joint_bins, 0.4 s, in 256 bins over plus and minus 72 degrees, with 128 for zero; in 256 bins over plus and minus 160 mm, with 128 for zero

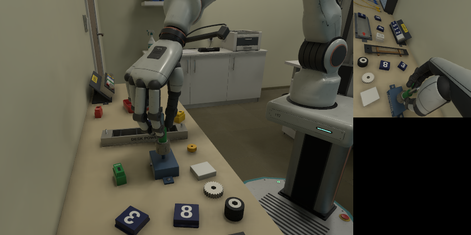R joints 15 20 101 27 39 -70, 691 -74 124, 0 0 -100, 95 32 0, 29, tips 21 41 177, 34 92 178, 9 91 178, -14 57 94, -30 55 84. Torso joints 469. Camera 982 350 366, -57 -72 -40, -78 62 -1

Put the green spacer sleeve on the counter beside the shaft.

128 129 129 130 126 126 24 128 133 128 128 123 128 128 122 128 128 128 128 128 128 128 128
